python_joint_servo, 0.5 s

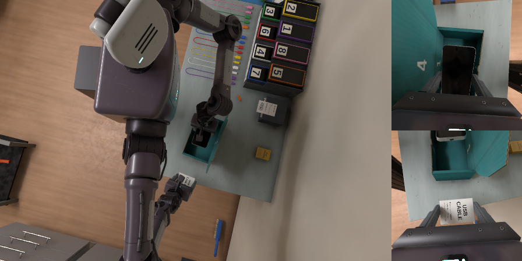R joints -20 106 -67 124 14 1 19, 175 -341 102, 24 37 -90, 95 -28 14, 79. L joints 47 9 -92 103 -72 -44 66, 241 -110 113, 2 -25 -97, -96 25 -9, 74. Torso joints 926. Base. Camera 220 -238 1246, -2 11 -99, 100 8 -1
right.servo_j([-0.342, 1.844, -1.169, 2.166, 0.243, 0.024, 0.331])
right.gripper.move(0.079)
left.servo_j([0.827, 0.156, -1.599, 1.799, -1.255, -0.766, 1.155])
left.gripper.move(0.074)
torso.move(0.926)
base.move(0.000, 0.000, 0.000)

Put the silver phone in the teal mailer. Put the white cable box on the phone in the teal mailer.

right.servo_j([-0.341, 1.845, -1.168, 2.167, 0.241, 0.023, 0.332])
right.gripper.move(0.076)
left.servo_j([0.811, 0.083, -1.612, 1.738, -1.234, -0.789, 1.151])
left.gripper.move(0.068)
